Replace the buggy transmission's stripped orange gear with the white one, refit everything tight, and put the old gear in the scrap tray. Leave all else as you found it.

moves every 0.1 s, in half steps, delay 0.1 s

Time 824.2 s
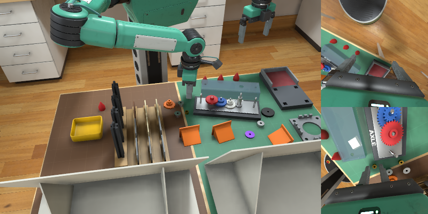C544 R522667437500600500483500402028e435584419 L586637481500600500590500543110e650594548

hold
hold
R498504502
R498512502
R498514502
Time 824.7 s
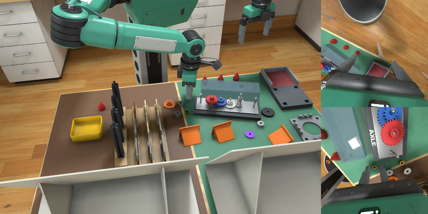C544 R522668437500600500483500402028e435585418 L586637481500600500590500543110e650594548

R498508500
R498504500
hold
hold
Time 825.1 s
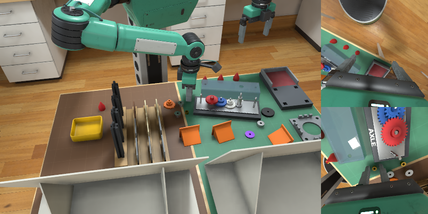C544 R522670437500600500483500402028e435586418 L586637481500600500590500543110e650594548

R498500502500500500472
hold
hold
hold
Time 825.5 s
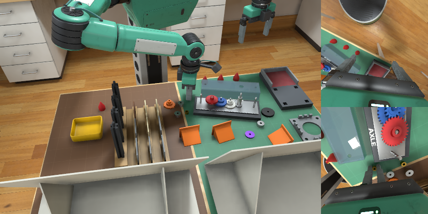C544 R521671437500600500483500402013e435586418 L586637481500600500590500543110e650594548

R500496500
R500486500
R500474500
R506456496
R518438490
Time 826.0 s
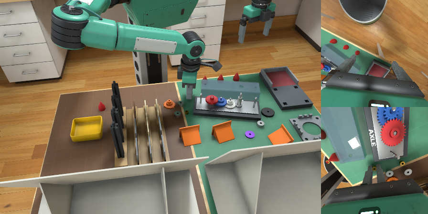C544 R522668437500600500483500402013e435585418 L586637481500600500590500543110e650594548

R538426476
R558426464
R578448450e564480504
R586476444e578496504
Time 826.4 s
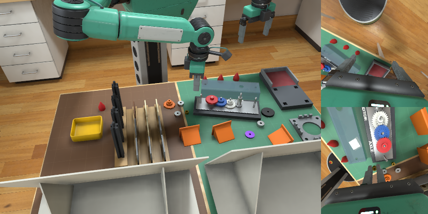C544 R529654432500600500483500402013e439579419 L586636481500600500590500543110e650594548

R578498448e574510504
R560510460
R536518476
R516520490
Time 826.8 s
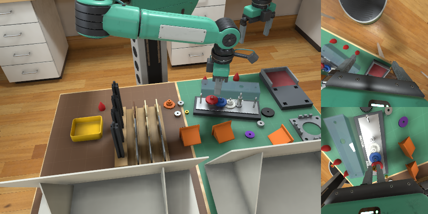C544 R545652422499600500483500402013e454580420 L586637481500600500590500543110e650594548

R504514496
hold
hold
hold
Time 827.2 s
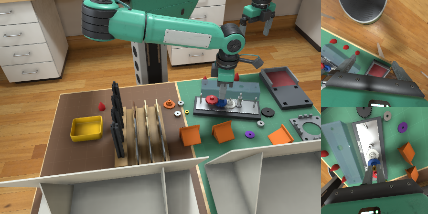C544 R548655420500600500483500401013e456582420 L586637481500600500590500543110e650594548

R496500502
R496502502
R498504502
R498506502
R498510502
